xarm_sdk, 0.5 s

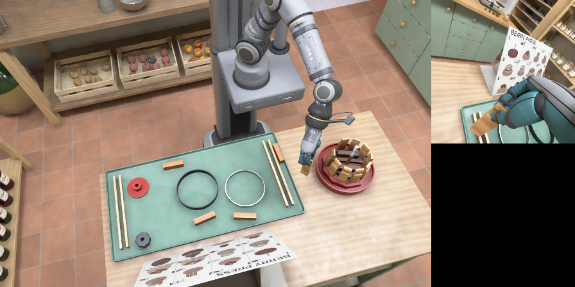R 524 39 215, 14 10 -98, 61 -79 1, 3, tips 13 33 105, 18 50 105, 3 49 105. Base. Camera 942 -305 1128, -51 8 -85, 24 97 -5
arm.set_servo_cartesian([524.1, 39.0, 215.5, 179.6, -10.0, 37.7])
arm.set_gripper_position(36)
arm.move_thumb(12.8, 33.3, 104.8)
arm.move_index(17.8, 49.5, 105.5)
arm.move_middle(3.5, 49.0, 105.1)
base.move(0.0, 0.0, 0.0)

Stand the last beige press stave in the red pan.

arm.set_servo_cartesian([500.9, 77.8, 246.5, 179.4, -10.4, 61.5])
arm.set_gripper_position(0)
arm.move_thumb(12.5, 44.5, 100.8)
arm.move_index(17.4, 43.8, 103.7)
arm.move_middle(3.7, 43.8, 102.9)
base.move(0.0, 0.3, 0.0)
